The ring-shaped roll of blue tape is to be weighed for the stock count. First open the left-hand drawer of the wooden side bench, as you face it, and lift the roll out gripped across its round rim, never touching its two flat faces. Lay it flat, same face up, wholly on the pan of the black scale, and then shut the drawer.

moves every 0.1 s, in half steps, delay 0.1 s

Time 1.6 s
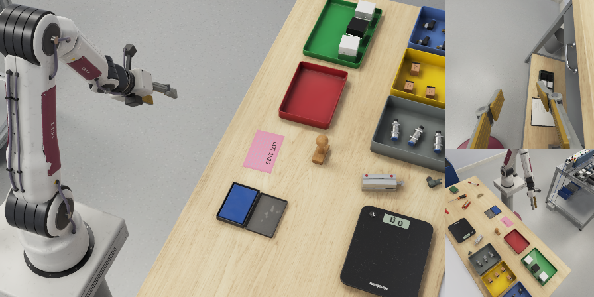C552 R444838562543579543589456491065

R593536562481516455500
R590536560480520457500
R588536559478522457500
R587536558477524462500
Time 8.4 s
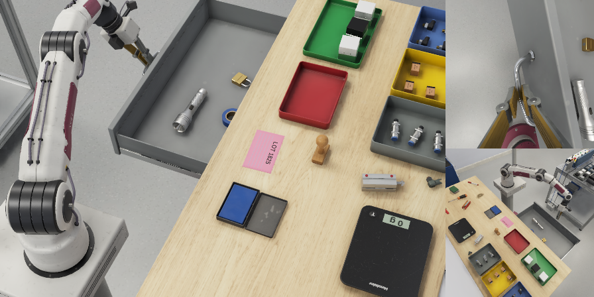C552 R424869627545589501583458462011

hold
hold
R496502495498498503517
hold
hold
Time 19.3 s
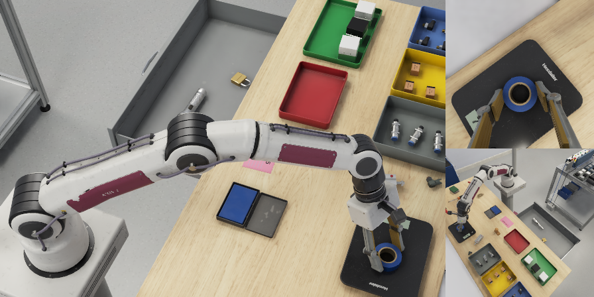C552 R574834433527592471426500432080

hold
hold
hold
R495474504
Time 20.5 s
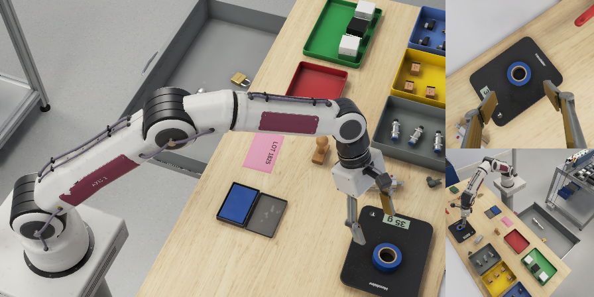C552 R563816444528591471428500431090

R396500607500492500460
R395500609
R396502607501494503460
R394502606501494503460
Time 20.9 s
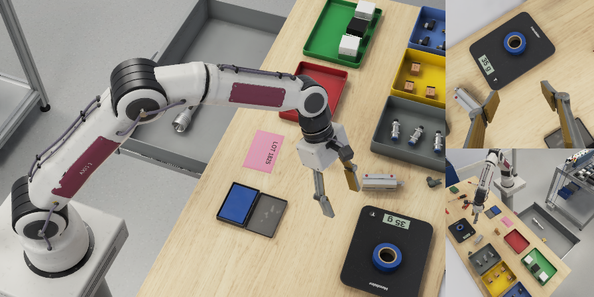C552 R545815463530591472431501428056

R394502606501492503460
R396504607501492503460
R396506607501492503471
R396506607502494501500
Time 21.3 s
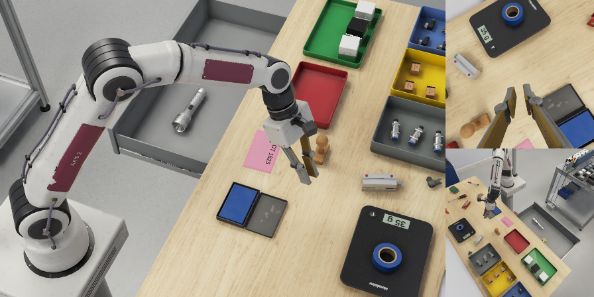C552 R530815478531591473434500425007

R396508607502494501500
R396508607502494501500
R396510607501492503500
R396512607501492503500
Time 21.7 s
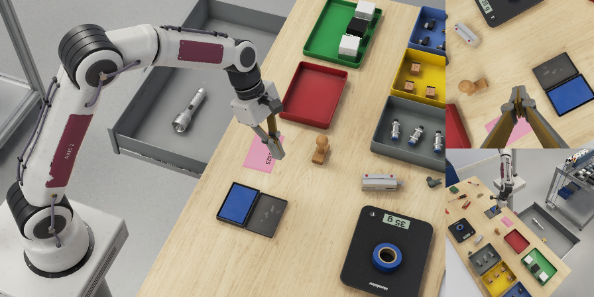C552 R514816495532591474436500423000

R396512607501492503500
R396514607502492501500
R396516607502492501500
R396516607502492501500
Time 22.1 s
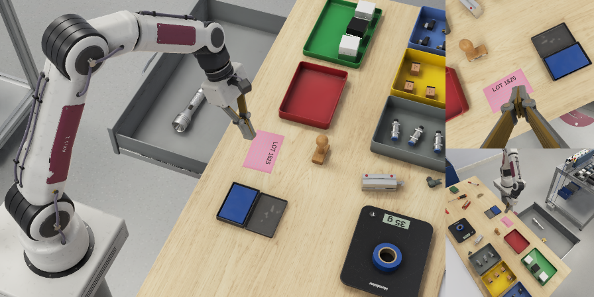C552 R495818514533591475440500420000

R396518607501492503500
R397518605501492503500
R398520608501492503500
R399520606502492501500
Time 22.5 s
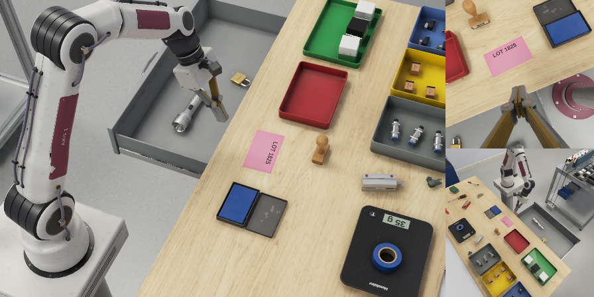C552 R480821529534591477444500417000

R398520608502490501500
R397520605502490501500
R396520607501490503500
R396522607501492503500
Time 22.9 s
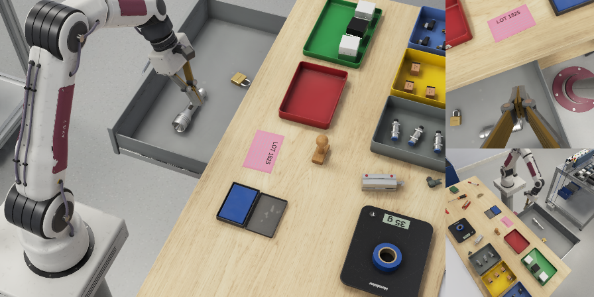C552 R462824548535591479448500414000

R396522607502492501500
R397522605502492501500
R397520605502492501500
R398520608502492501500
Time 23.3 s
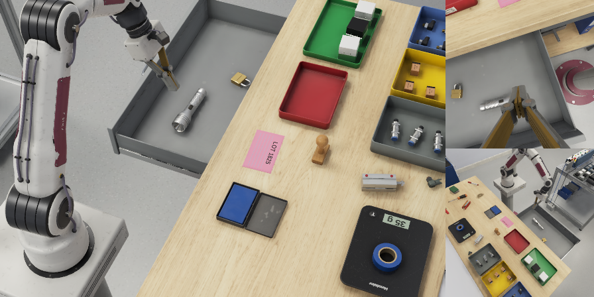C552 R446827565536591480452500412000

R396520607500492500500
R397522605500490500500
R397526605502490501500
R403544600502490501500
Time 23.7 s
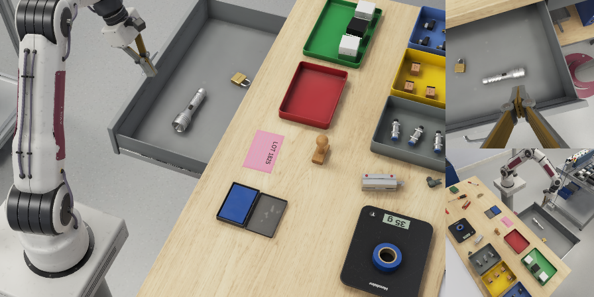C552 R431830580537591481456500410000

R412564593502492501500
R429592573
R449616553502496501500
R471634531
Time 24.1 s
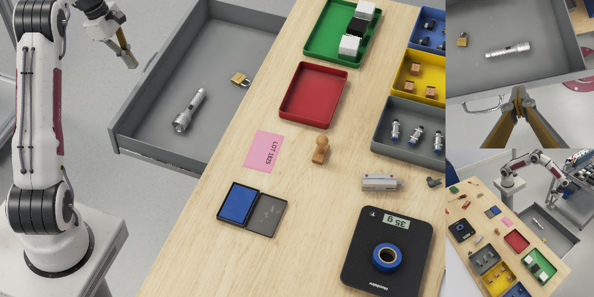C552 R416841596537591483460500408000

R488640516
R497626505
R500602500
R500566500
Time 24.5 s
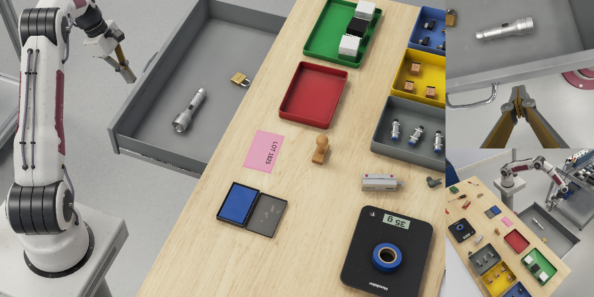C552 R413860598537591483460500408000

hold
hold
hold
hold
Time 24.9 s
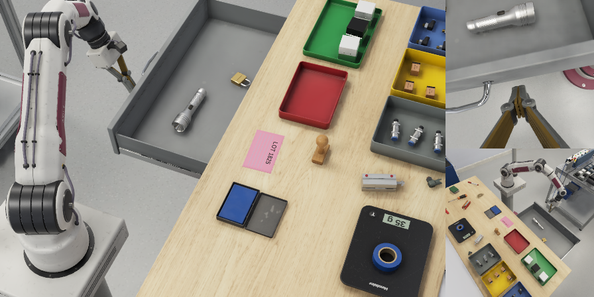C552 R413868598537591484460500408000

R500500500
R503500499
R520500491
R543500480
R570502469498500496500
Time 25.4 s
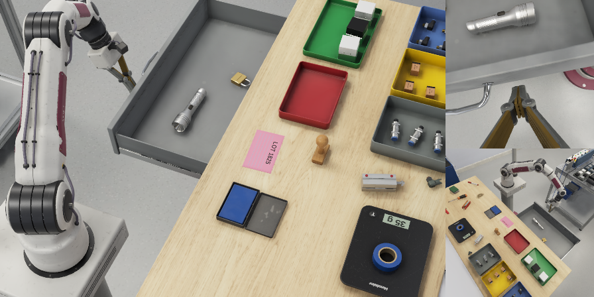C552 R415868597537591484461500408000

R589502462495500490500
R608504453490500482500
R622504447489500476500
R628506444488500474500
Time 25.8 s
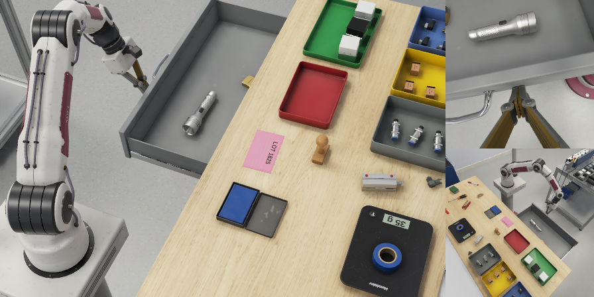C552 R428869592542589482461500408000

R632506442488500471500
R632506442488500471500
R631504444488500471500
R631504444487500473500
